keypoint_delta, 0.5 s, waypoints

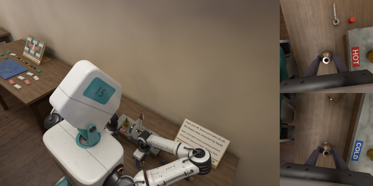R 82 1013 522, 0 100 0, 58 0 82, 52. L -106 1013 653, 0 100 0, 58 0 82, 52. Base. Camera 1886, 5 65 76, 100 -7 0

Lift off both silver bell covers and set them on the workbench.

R500501500488500484511500516 L500501500509500513491501487
